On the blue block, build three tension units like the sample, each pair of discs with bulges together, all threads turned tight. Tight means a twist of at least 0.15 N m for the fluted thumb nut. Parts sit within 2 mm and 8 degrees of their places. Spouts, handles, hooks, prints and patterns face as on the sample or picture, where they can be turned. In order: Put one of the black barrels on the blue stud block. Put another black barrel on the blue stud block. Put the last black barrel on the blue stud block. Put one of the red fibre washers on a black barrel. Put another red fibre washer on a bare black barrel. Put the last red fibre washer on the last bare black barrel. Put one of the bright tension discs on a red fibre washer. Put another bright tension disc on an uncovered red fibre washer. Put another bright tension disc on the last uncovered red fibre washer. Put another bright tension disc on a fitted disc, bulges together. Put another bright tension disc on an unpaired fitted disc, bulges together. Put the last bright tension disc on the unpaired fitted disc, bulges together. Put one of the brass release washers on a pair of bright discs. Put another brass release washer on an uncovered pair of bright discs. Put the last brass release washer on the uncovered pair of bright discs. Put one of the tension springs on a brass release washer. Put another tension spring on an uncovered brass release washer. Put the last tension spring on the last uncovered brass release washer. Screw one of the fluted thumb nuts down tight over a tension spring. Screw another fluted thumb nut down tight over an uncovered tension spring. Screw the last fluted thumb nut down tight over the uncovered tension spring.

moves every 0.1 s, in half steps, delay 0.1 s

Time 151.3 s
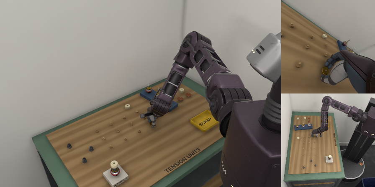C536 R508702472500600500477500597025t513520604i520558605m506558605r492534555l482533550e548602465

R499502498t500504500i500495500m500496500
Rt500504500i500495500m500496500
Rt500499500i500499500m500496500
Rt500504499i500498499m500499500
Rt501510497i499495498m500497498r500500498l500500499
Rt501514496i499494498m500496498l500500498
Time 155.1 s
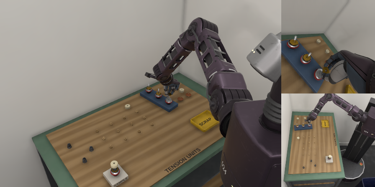C536 R530685507500600500559500581016t513525604i520553605m504554605r492536547l482535543e551588463

hold
hold
hold
R501510497
R501520497
R501526497
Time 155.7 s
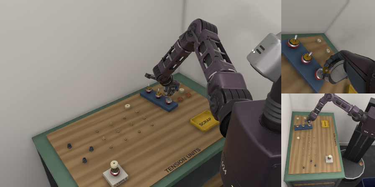C536 R530687507500600500559500581016t513525604i520553605m504554605r492536547l482535543e551590463

R499522498t501510497i499495498m501495498
Rt500503499i500498499m500498499
Rt500499500i500501500m500501500
R500496496t500497500i500503500m499503500
R501492497500498500500t500496500i500505500m500505500
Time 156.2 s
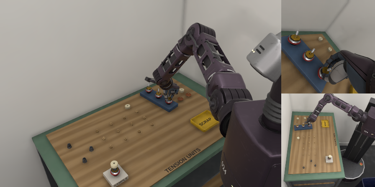C536 R530691507500600500559500581018t512523604i521554605m505554605r492536547l482535543e550593464

R501478497500494500500t500494500i500508500m500507500r500500503l500499503
R499462498500488500500i500506500m501505500r500499503
R494442494500484500500r500498506l500498505
R484436489500480500500r500500504l500499502
R459456479500474500500r500500503
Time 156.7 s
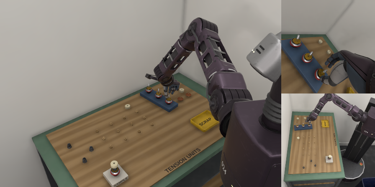C536 R530684507500600500553500585031t512517604i520562605m505561605r492535550l482534546e552587462

R435484467500470500500t500503500i500496500m500497500r500500504l501500503
R413502455500466500500t501504500i499499500m500499500r500499503
R402508448500464500500t500503500i500497500m500497500
R397510439500462500500t500504500i499499500
R400510437500462500500t500501500
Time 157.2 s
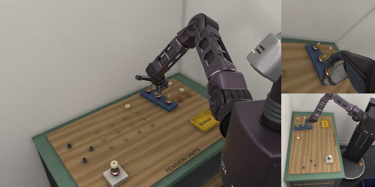C536 R513680498500600500529500596027t513520604i520560605m505560605r492534555l482533550e550586462

R404512435501462502500t500504499i500499500m500498500r500500499
R402512433501462502500t500499500i500501500m500501500r500501500
R403512430498462501500t500504499i500499500m500498499r500500499
R405510427498462501500t500498501m500501501r500500501
R409510425501462502500m500500501
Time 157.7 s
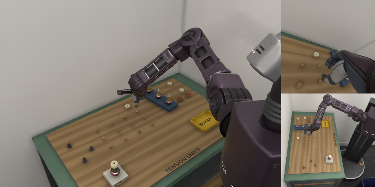C536 R488682482500600500496500600023t513522604i520559605m505558605r492534555l482533550e546601464

R416512425501464502500t500497501m500501501
R428512432500468500500e468580487
R436508438498472501500e460542485
R441504442501472502500e457524484
R437508433501470502500e455528481
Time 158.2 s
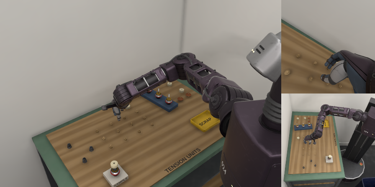C536 R468685465501600500467500594024t513521605i519558605m505558605r492534556l482533550e539623463

R428508422500466500500r500500499e449534475
R422510412498462501500
R424512411498462501500
R435518418501464502500
R450524430501468502500
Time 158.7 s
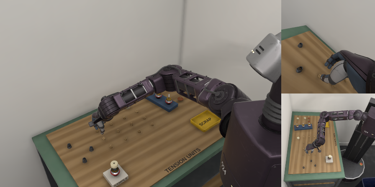C536 R450688445500600500440500580025t513521605i519558605m505558605r492534555l482533550e526632455

R469528453501474502500
R485528476498480501500
R498520492498488501500
R501508497
hold
